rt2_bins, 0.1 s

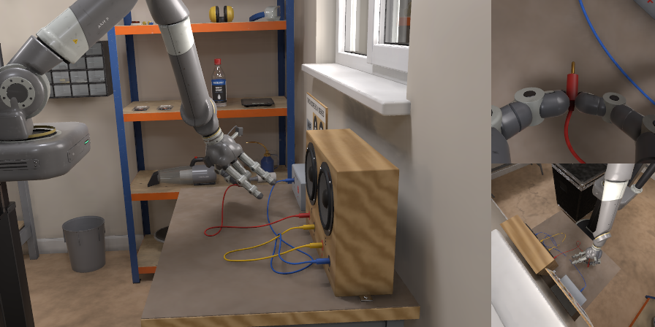R 558 304 77, 40 25 -88, 60 -80 4, 5, tips 0 -16 157, 30 125 156, 0 12 160, -30 125 156. Camera 500 -1142 537, 5 96 -26, 100 -6 -3

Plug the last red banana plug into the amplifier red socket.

0 136 128 127 132 124 114 255 128 128 128 128 128 128 128 128 128 128 128 128
